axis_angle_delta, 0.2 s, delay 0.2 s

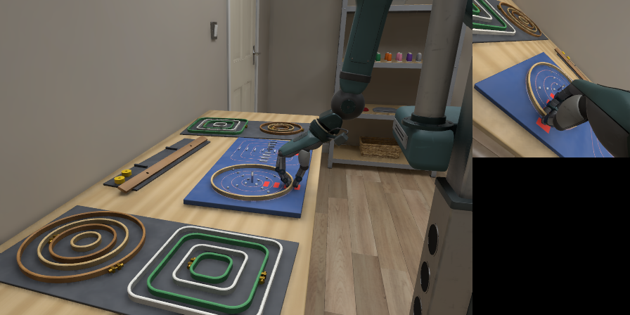R 45 435 31, 0 2 -100, 0 100 2, 1, tips 15 39 125, 21 55 125, 4 55 125. Base. Camera -802 361 400, 91 24 -34, 25 -97 0

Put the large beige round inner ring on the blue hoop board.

position: 0.0 0.0 0.0; rotation: 0.18 0.39 0.90 0.1; gripper: 1.5; thumb: 0.0 -0.7 -0.1; index: 0.0 0.6 0.0; middle: 0.0 0.6 0.0
base: 0.0 0.0 0.0
